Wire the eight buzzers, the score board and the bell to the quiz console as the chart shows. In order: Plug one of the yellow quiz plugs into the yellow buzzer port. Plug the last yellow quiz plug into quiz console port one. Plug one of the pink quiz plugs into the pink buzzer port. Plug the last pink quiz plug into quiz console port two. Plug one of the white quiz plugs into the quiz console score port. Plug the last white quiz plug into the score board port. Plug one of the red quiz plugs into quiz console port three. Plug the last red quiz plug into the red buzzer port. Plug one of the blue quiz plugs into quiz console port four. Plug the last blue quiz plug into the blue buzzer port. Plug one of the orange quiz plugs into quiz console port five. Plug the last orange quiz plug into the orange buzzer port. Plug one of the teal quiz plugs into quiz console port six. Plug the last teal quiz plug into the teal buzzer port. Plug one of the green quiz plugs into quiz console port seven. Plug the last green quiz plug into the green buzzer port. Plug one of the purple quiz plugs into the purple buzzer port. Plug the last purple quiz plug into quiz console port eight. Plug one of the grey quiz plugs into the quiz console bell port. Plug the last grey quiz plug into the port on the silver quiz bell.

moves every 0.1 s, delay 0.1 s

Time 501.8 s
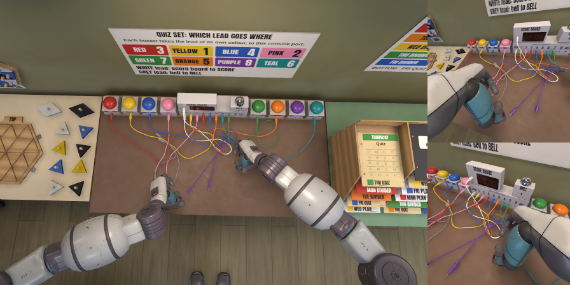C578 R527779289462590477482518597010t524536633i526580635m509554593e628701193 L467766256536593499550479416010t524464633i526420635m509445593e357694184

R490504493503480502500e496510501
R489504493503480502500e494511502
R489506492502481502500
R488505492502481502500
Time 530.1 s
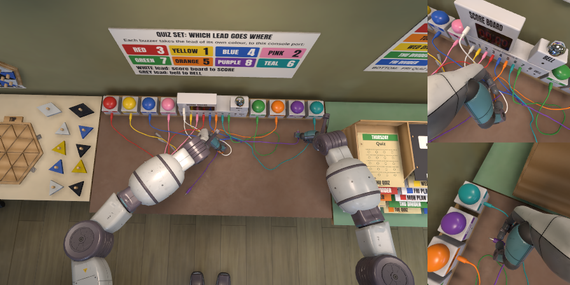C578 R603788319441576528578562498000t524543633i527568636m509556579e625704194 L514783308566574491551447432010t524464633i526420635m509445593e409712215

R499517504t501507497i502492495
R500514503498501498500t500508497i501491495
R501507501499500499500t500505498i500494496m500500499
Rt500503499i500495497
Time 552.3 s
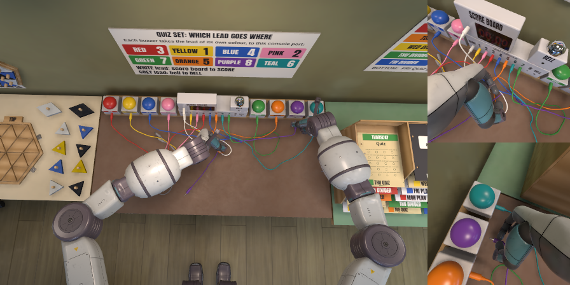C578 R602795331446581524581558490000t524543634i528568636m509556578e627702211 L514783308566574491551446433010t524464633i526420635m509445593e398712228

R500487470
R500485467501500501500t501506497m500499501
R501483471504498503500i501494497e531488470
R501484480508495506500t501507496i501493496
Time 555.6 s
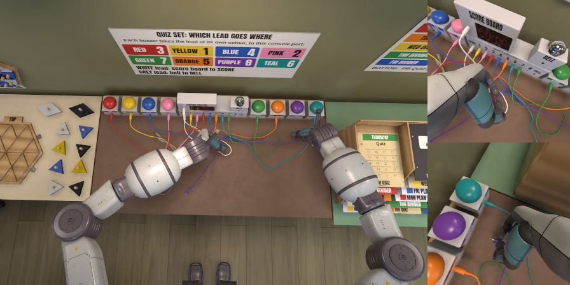C578 R602795322444579525581558495000t524543633i527568636m509556578e636701203 L515783308566574491551446433010t524464633i526420635m509445593e398712228

R500500509499501500500
R500500519
R499500525498501500500
R500501523498502500500t500506497m500499501
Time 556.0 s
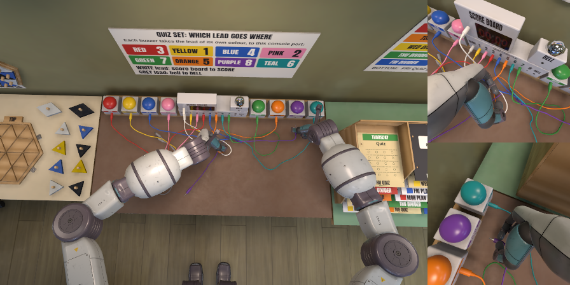C578 R602795328444580524581559493000t524543633i527568636m509556578e630702208 L515783308566574491551447433010t524464633i526420635m509445593e398712228

R500500518i501494497
R501499511t501508496i502493496
R501499507i501492495
R502500506501500499500t501506497i501495497m500501499
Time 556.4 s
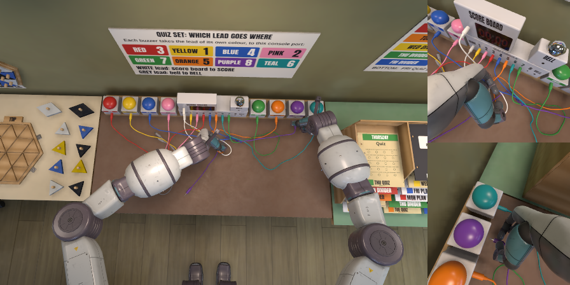C578 R603794334445580524580559491000t524543633i527568636m509555579e624704212 L515783308566574491551447432010t524464633i526420635m509445593e398712228

R500501506t501505498
R500500506
R500500505
R500500504t500505498m500499501
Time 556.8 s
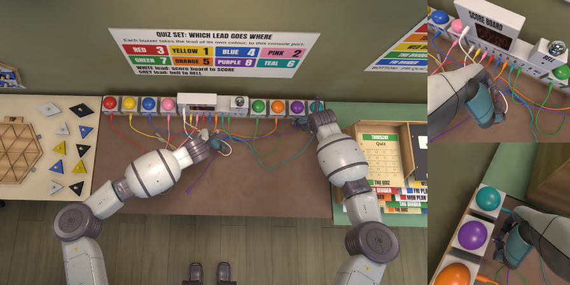C578 R603795336445580524581558491000t524543633i528568636m509556578e622704214 L514783308566574491551446433010t524464633i526420635m509445593e398712228

hold
Rt501506497i501494497
Rt501507497i501493496
Rt501508496
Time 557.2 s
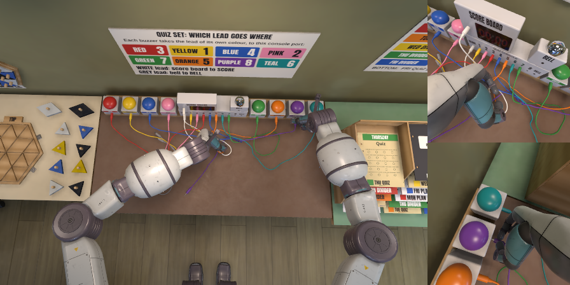C578 R603795336445580525581558491000t523543633i527568636m509555579e622704214 L515783308566574491551446432010t524464633i526420635m509445593e398712228

Rt502509496i502491495
R500499502t503514493i503486492m500500501
R500499504t504520489i504481487
R500499505t504521489
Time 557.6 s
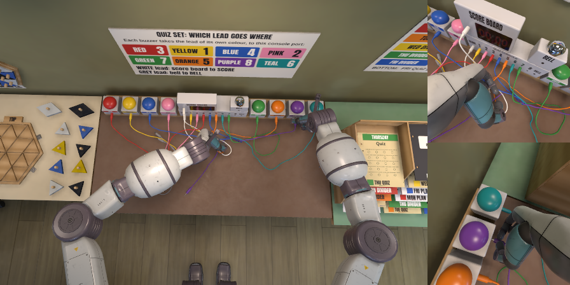C578 R603795336445580525581558491000t523543633i528568636m509555580e621704215 L515783307566574491551446432010t524464633i526420635m509445593e398712228

R499499506t504522488i504480486m500500499
R499499506
R498498505
hold
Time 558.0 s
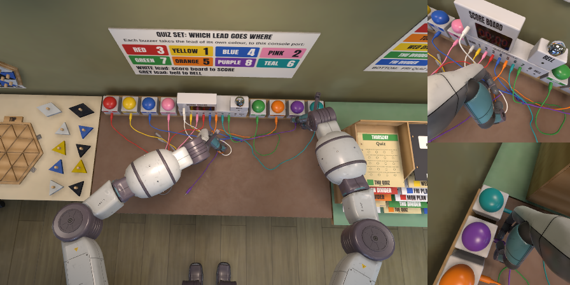C578 R602794337445580525581558491000t523544633i527569636m509555579e620705216 L515783307566574491551447432010t524464633i526420635m509445593e398712228

R499498503
R501498503
hold
R501498504
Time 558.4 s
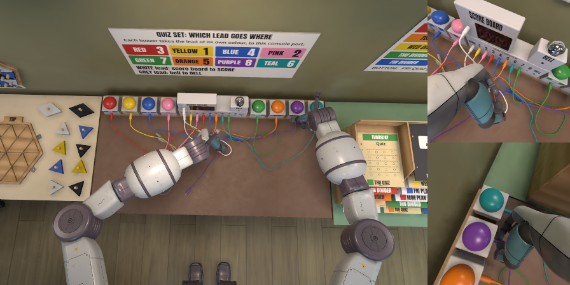C578 R603794337445580524581558491000t523544633i527569637m509555579e620705216 L514783307566574491551446432010t524464633i526420635m509445593e398712228

R501499504
R501500504
R500501504
hold
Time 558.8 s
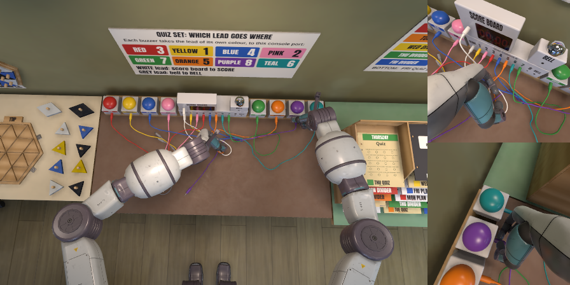C578 R603795338445580525581558491000t522544633i527569637m509555579e619705216 L514783307567574491551447432010t524464633i526420635m509445593e398712228

R499500504e496497504
R498500504
R498499504
R498498504
